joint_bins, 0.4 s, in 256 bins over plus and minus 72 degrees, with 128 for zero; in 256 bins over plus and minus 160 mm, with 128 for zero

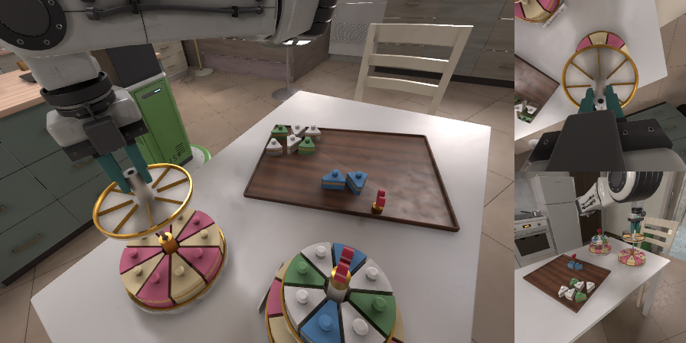R joints 4 74 86 105 -76 -98 -89, 559 -364 252, -1 0 -100, -31 -95 0, 23. Torso joints 489. Base. Camera 894 -450 484, -50 56 -66, 80 60 -10

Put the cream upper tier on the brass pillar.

130 125 130 126 132 130 128 40 128 128 128 128
